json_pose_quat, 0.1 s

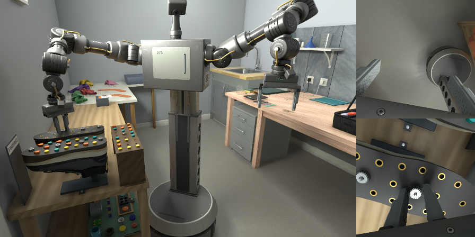R 572 -354 202, 1 0 -100, 94 -33 1, 25. L 366 516 327, 0 0 -100, 0 -100 0, 110. Base. Camera 1236 421 569, -89 -31 -34, -33 95 -1
{"right": {"position": [0.572, -0.354, 0.202], "rotation": [0.001, 0.816, 0.578, 0.003], "gripper": 0.025}, "left": {"position": [0.366, 0.516, 0.327], "rotation": [0.000, 1.000, 0.000, 0.000], "gripper": 0.110}, "base": [0.000, 0.000, 0.000]}

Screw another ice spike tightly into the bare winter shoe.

{"right": {"position": [0.572, -0.354, 0.203], "rotation": [0.000, 0.648, 0.762, 0.002]}, "left": {"position": [0.366, 0.516, 0.328]}}
